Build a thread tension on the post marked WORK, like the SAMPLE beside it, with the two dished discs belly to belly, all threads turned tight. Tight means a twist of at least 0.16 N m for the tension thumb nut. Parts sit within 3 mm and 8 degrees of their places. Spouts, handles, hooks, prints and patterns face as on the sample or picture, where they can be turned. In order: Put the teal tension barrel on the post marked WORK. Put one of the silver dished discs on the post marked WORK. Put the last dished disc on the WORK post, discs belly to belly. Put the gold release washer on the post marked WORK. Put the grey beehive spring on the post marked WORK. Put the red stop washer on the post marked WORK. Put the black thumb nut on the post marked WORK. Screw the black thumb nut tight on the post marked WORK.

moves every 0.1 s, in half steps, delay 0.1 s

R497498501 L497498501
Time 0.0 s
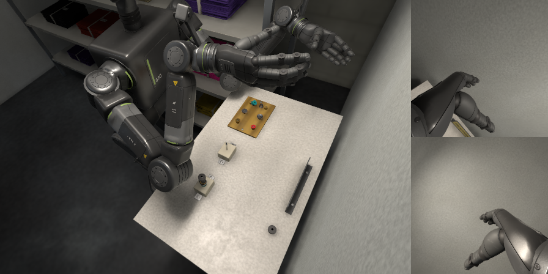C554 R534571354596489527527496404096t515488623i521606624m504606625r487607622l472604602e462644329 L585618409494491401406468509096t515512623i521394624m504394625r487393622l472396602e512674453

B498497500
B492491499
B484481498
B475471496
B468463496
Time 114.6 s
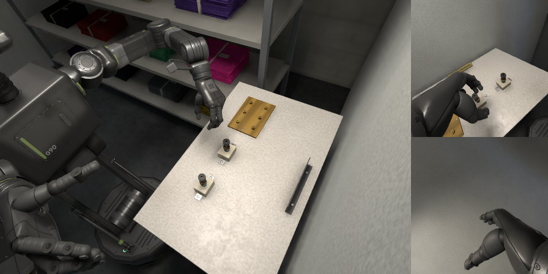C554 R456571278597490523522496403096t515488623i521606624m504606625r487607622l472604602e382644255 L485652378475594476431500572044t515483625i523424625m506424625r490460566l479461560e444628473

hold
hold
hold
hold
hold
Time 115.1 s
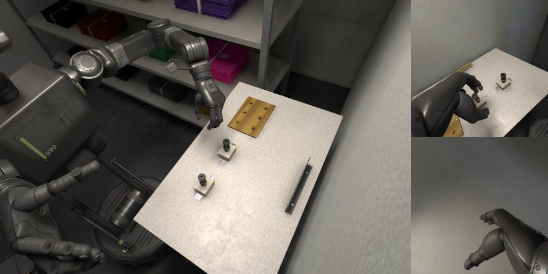C554 R456571278597490523522496403096t515488623i521606624m504606625r487607622l472604602e382644255 L485652378475594476431500572044t515483625i523424625m506424625r490460566l479461560e444628473

done
